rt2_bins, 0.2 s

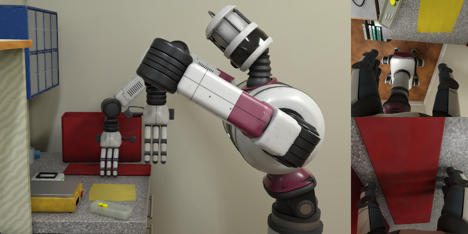R 629 -376 13, 0 2 -100, 0 100 2, 126, tips 0 -85 140, 23 82 142, 0 82 142, -23 82 142. L 458 -52 172, 0 0 -100, 0 -100 0, 126, tips 0 76 145, 23 -74 147, 0 -74 147, -23 -74 147. Camera 449 1183 516, -4 -98 -19, -100 3 3

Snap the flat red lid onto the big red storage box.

0 128 128 126 128 128 128 0 128 128 128 128 128 128 128 128 128 128 128 128 128 128 128 128 128 128 0 128 128 128 128 128 128 128 128 128 128 128 128
